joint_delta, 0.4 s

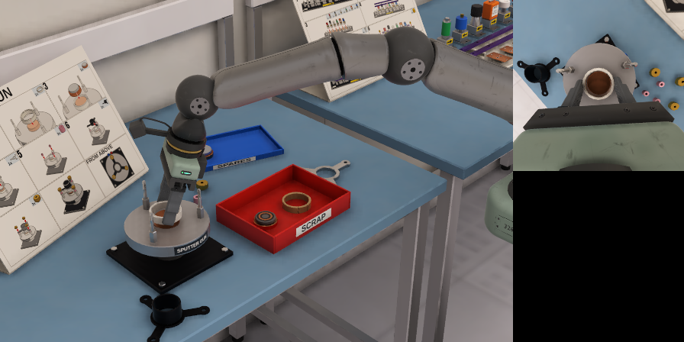R joints 28 57 -8 47 9 59 -5, 695 -397 964, 27 -15 -95, -50 -87 0, 57. Torso joints 494. Base. Camera 1445 669 1810, -58 -63 -51, -73 68 -2

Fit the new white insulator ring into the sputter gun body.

R500504501515501482498490 B500500500
